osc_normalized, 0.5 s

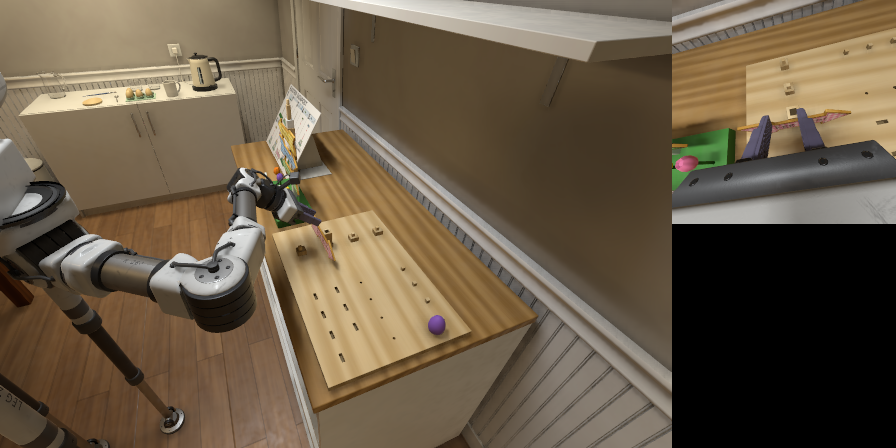R 770 120 948, 76 0 -65, 0 -100 0, 36. Base. Camera 561 -578 1498, 29 73 -62, 93 -37 1

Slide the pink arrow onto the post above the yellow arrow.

[0.058, -0.071, -0.118, 0.000, 0.000, 0.000, 0.35, 0.000, 0.000, 0.000]
